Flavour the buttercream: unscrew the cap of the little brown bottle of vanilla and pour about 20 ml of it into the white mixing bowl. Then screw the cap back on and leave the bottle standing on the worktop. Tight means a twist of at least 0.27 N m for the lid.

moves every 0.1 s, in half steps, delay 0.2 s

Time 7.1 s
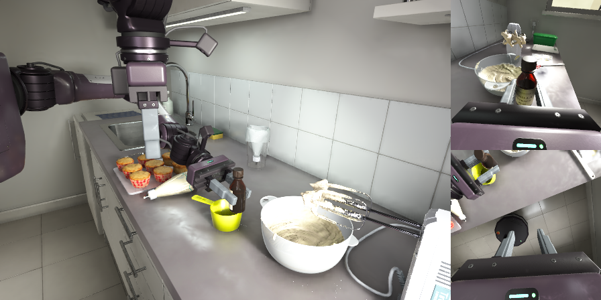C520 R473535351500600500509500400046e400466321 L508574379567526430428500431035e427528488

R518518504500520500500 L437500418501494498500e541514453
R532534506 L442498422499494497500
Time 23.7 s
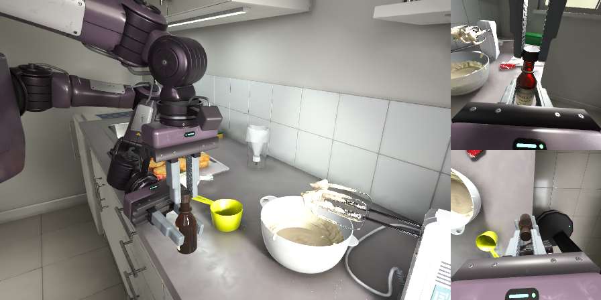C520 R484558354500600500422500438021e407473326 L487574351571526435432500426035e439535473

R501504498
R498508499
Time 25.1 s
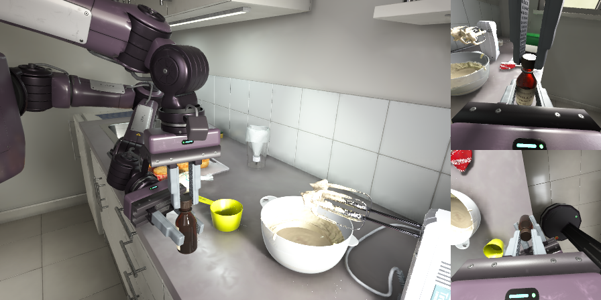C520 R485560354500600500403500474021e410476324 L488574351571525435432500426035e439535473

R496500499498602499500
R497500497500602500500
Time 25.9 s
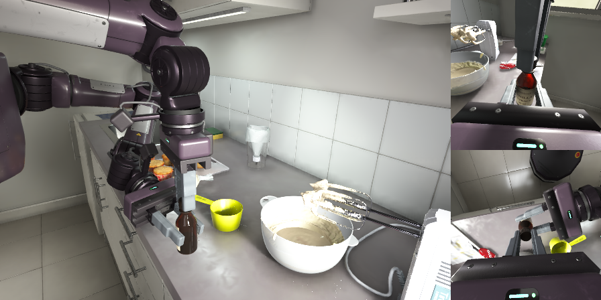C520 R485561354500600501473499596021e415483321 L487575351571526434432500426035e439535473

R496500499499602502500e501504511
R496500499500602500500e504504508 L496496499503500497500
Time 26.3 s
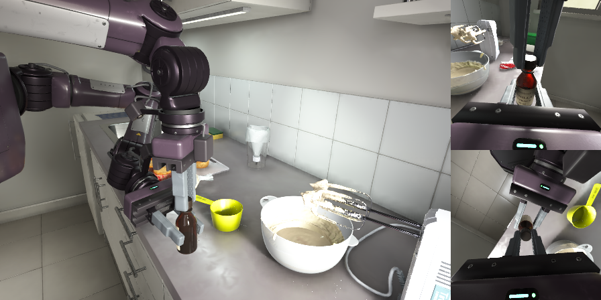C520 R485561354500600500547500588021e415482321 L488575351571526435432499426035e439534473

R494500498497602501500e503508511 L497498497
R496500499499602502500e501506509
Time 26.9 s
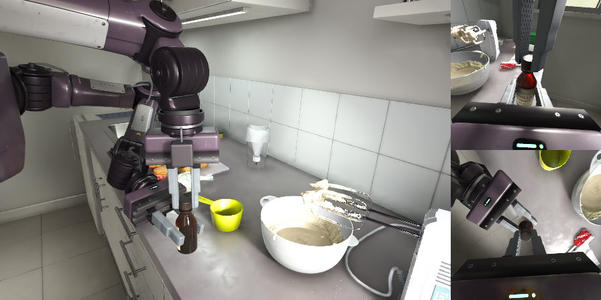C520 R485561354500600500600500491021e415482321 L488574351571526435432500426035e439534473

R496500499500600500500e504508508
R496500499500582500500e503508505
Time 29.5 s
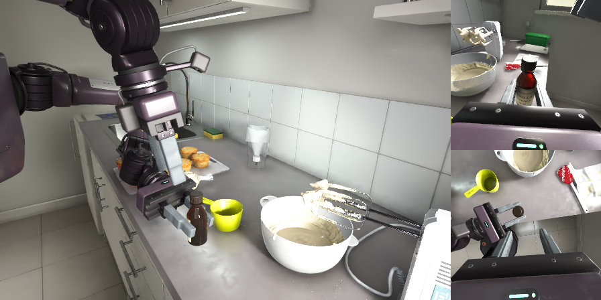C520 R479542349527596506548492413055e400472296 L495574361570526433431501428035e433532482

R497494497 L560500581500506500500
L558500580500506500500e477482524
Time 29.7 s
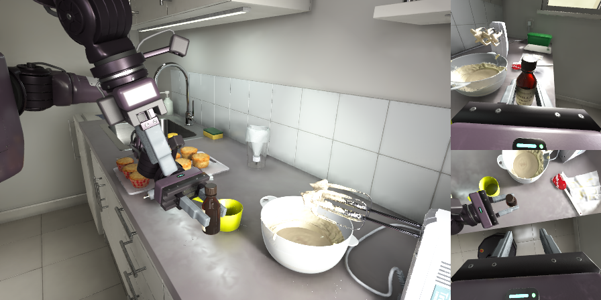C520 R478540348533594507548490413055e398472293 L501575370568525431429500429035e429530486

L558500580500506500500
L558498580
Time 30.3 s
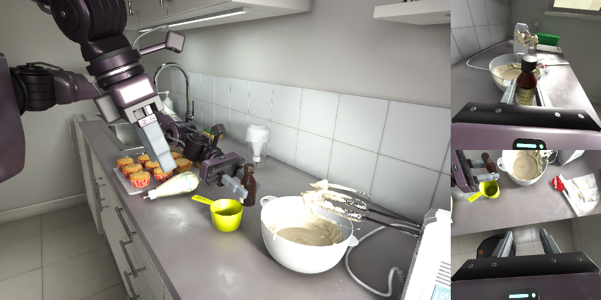C520 R478539348533594507548490413055e398472293 L521575396564525427425501434035e423527492

L552504572500504500500
L542516558500504500500
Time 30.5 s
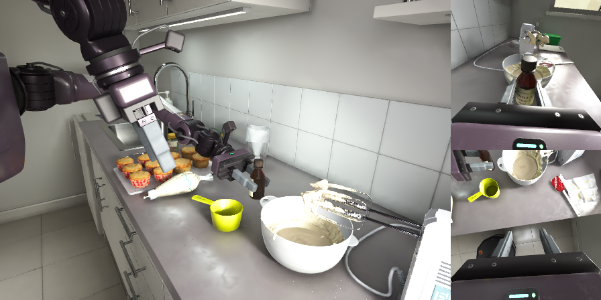C520 R478539348533594507548490413055e398472293 L528576405562525426423500436035e423528492

L529532539
L515548524
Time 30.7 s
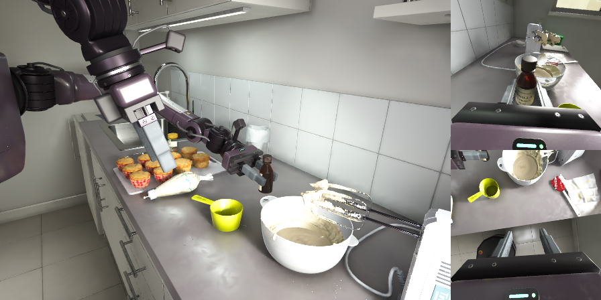C520 R478539348533594507548490413055e398472293 L534577413561525425422500437035e424529490

L508556513
L504552508
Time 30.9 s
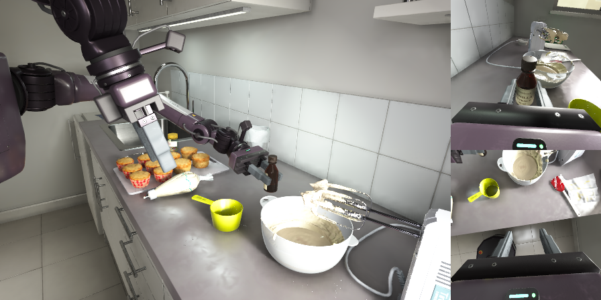C520 R478539348533594507548490413055e398472293 L537581417560525424422500438035e426531489

L501542504
L499528502
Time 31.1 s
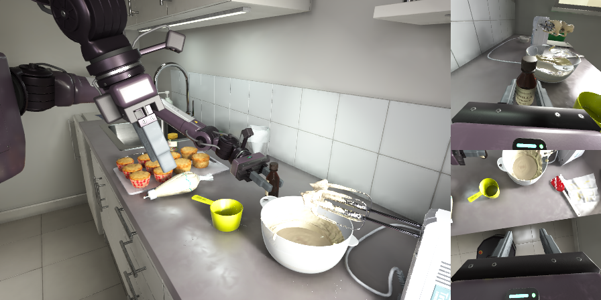C520 R478539348533594507548490413055e398472293 L538588418560526424422500438035e428534487

L498514499
hold
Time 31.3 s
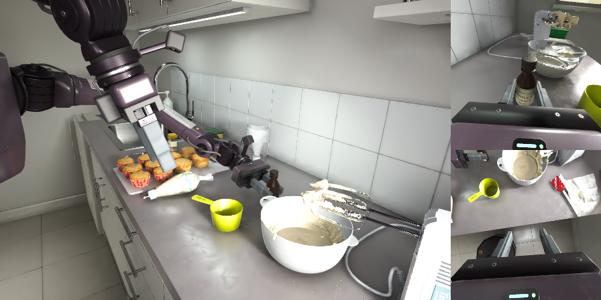C520 R478539348533594507548490413055e398472293 L538593419560526424422500438035e428536485

L496500499
hold
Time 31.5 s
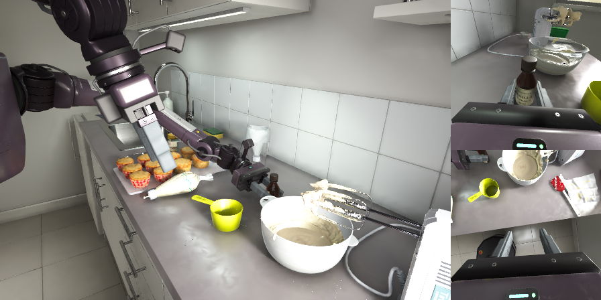C520 R478539348533594507548490413055e398472293 L538593419560525424422500438035e429537485

hold
L496502499500502500523
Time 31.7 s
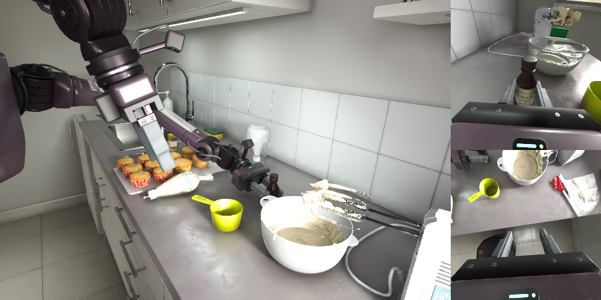C520 R478539348533594507548490413055e398472293 L538593419561525425422500437035e429537485

hold
hold
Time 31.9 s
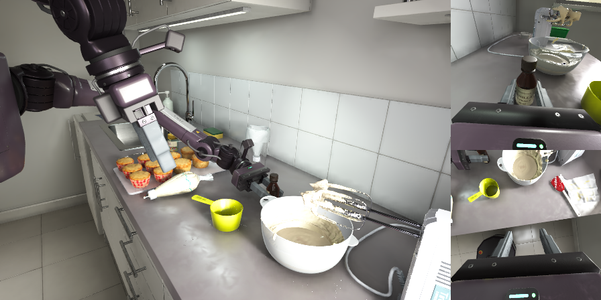C520 R478539348533594507548490413055e398472293 L538593419560525424422500438035e429537485

hold
hold
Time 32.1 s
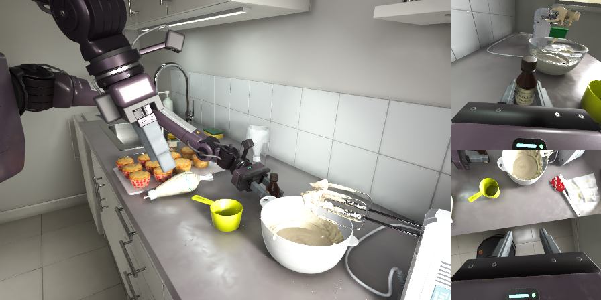C520 R478539348533594507548490413055e398472293 L538594419560525424421500438045e429537485

hold
L495494503
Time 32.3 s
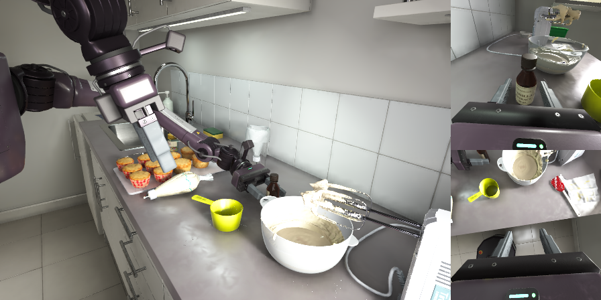C520 R478539348533594507548490413055e398472293 L538594419560525424421500438058e429537485

L491492508
L482488517500500500503
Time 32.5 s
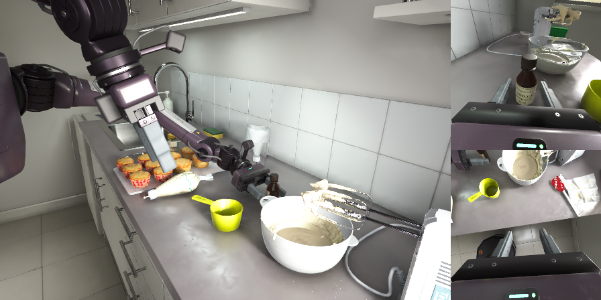C520 R478539348533594507548490413055e398472293 L538594419560525424421500438058e429537485

L472484528
L463476541500500500506e473476529
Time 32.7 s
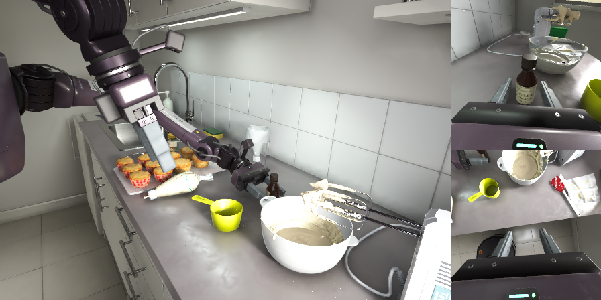C520 R478539348533594507548490413055e398472293 L537593420560525424421500438058e427536487

L460470546
L460464546500500500503
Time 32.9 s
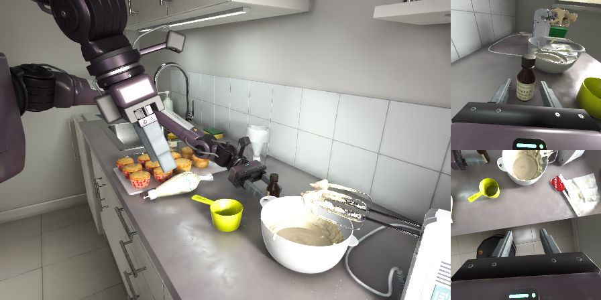C520 R478539348533594507548490413055e398472293 L534592424560525424422500438060e424533491

L462460544
L469462536
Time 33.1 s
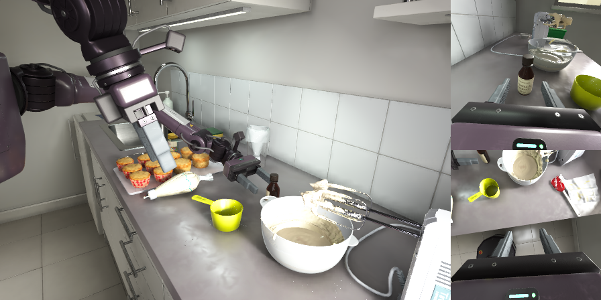C520 R478539348533594507548490413055e398472293 L530588430560525424422500438067e419530495

L478474522
L486486510
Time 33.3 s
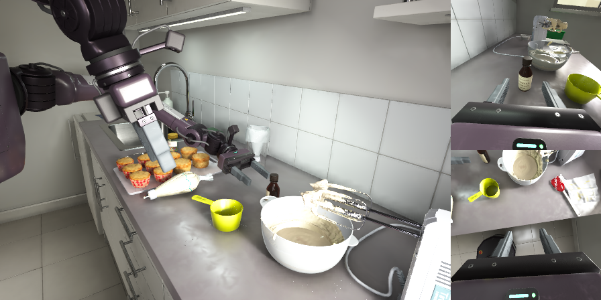C520 R478539348533594507548490413055e398472293 L526584435560525424422500438067e414528498

L495492503
hold
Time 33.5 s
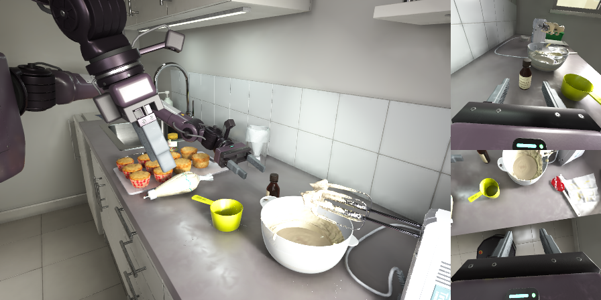C520 R478539348533594507548490413055e398472293 L524582437560525424422500438067e412527499

hold
hold
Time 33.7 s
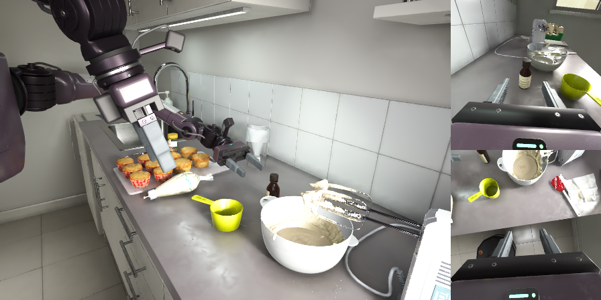C520 R478539348533594507548490413055e398472293 L524582437560525424422500438067e412527499

hold
hold
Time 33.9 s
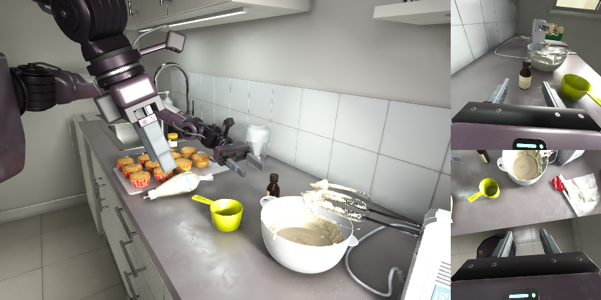C520 R478539348533594507548490413055e398472293 L524582437560525424422500438067e412527499

hold
hold
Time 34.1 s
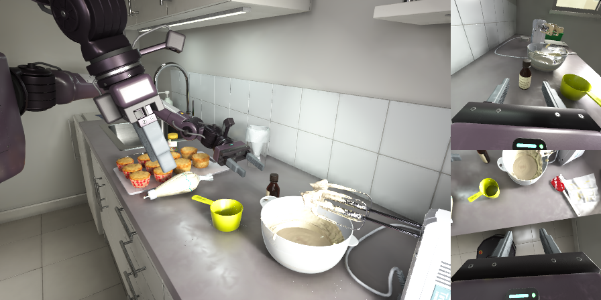C520 R478539348533594507548490413055e398472293 L524582437560525424422500438067e412527499

hold
hold
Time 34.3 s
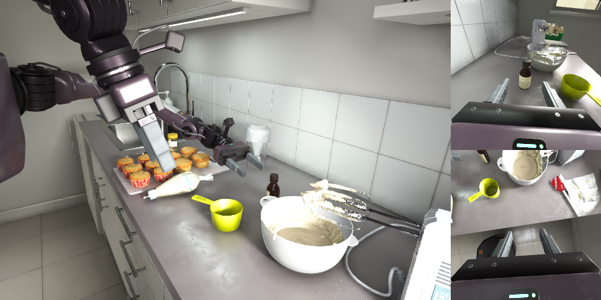C520 R478539348533594507548490413055e398472293 L524582437560525424422500438067e412527499

hold
hold
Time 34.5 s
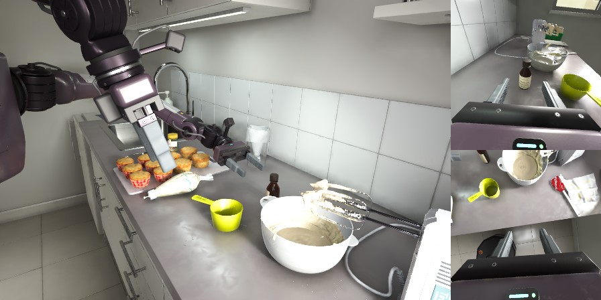C520 R478539348533594507548490413055e398472293 L524582437560525424422500438067e412527499

hold
hold
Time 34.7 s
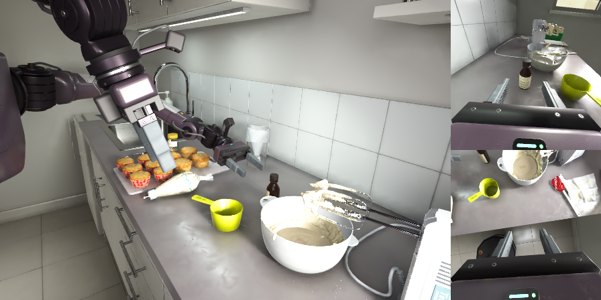C520 R478539348533594507548490413055e398472293 L524582437560525424422500438067e412527499

hold
hold
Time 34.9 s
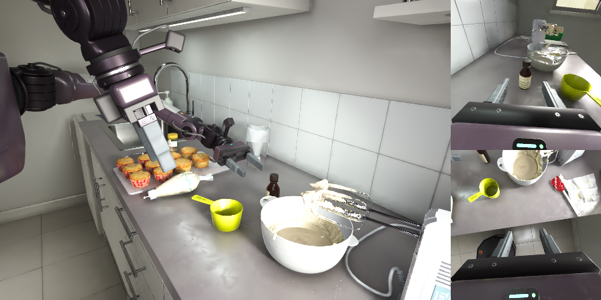C520 R478539348533594507548490413055e398472293 L524582437560525424422500438067e412527499

hold
hold
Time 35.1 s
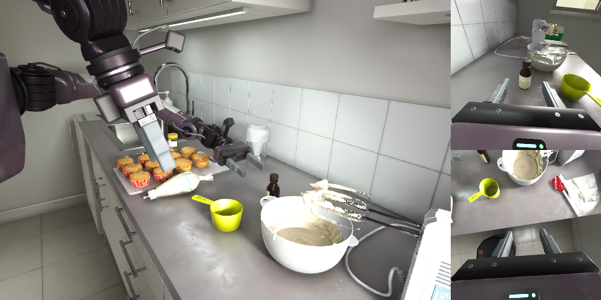C520 R478539348533594507548490413055e398472293 L524582437560525424422500438067e412527499

done
